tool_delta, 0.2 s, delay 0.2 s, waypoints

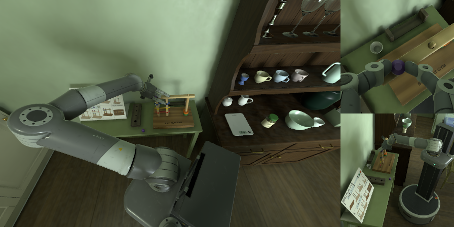R -111 620 664, 32 80 50, 85 -1 -53, 18, tips 0 -20 175, 30 100 175, 0 21 177, -30 102 174. Base. Head -62 52. Camera 1693, 0 79 62, 100 0 0

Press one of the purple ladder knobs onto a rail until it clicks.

R500499500499499502485t500522489i500500500m500464482r500506496 B500500500 E500500
